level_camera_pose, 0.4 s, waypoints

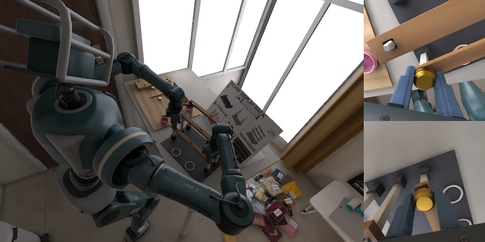R 195 736 429, 0 100 0, -82 0 -57, 28. L 14 736 630, 0 100 0, 8 0 -100, 28. Base. Camera 869, 6 74 67, 100 -8 0
R549684357500600500418500443028 L504684407500600500508500400028 B500500500

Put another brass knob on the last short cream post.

R548684357500600500403500476043 L504684407500600500461500408043
